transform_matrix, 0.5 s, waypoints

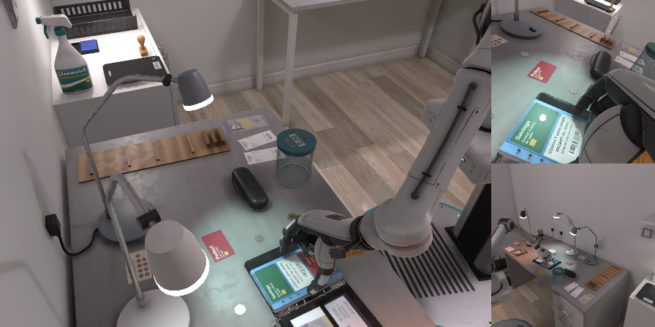R 654 314 37, 30 7 -95, 33 -94 3, 61, tips 21 10 177, 21 123 178, 9 62 105, -14 57 94, -30 56 84. Base. Camera 841 824 809, -10 -75 -66, -99 14 -1
matrix: 0.897 0.326 0.299 0.654 0.319 -0.945 0.074 0.314 0.306 0.029 -0.952 0.037; gripper: 0.061; thumb: 0.021 0.010 0.177; index: 0.021 0.123 0.178; middle: 0.009 0.062 0.105; ring: -0.014 0.057 0.094; little: -0.030 0.056 0.084
base: 0.000 0.000 0.000

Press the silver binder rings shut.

matrix: 0.897 0.326 0.299 0.653 0.319 -0.945 0.074 0.315 0.306 0.029 -0.951 0.066; thumb: 0.021 0.009 0.177; ring: -0.014 0.057 0.093; little: -0.030 0.055 0.085
